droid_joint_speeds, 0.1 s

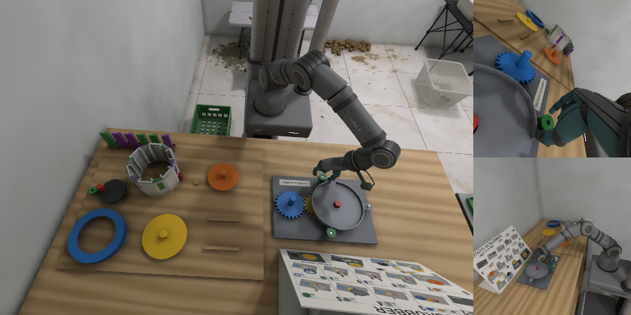R joints -20 42 25 75 -34 101 156, 434 182 897, 1 0 -100, -31 -95 0, 21, tips 12 16 105, 13 64 105, 6 36 62. Torso joints 480. Base. Camera 830 -87 1621, -53 -4 -85, -8 100 0

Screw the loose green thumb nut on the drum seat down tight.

[0.03, -0.22, 0.07, 0.38, -0.23, -0.27, -0.41, 0.58, 0.010, -0.003, 0.001, 0.000, 0.000, 0.000, 0.000, 0.000, 0.000, 0.000, 0.000, 0.000, 0.00]
